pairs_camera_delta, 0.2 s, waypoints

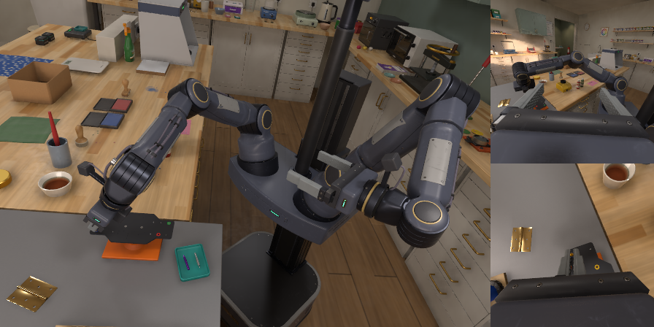R -366 149 757, -61 57 55, 21 -55 80, 5. L 133 6 640, -74 -42 52, 66 -34 67, 110. Camera 702, 14 -80 -59

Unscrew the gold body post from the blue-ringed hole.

R: position x=+0 y=-1 z=+0 rotation rx=+3.4 ry=-18.7 rz=-13.8 grip=-5 | L: position x=+0 y=+0 z=+0 rotation rx=+0.0 ry=+0.0 rz=+0.0
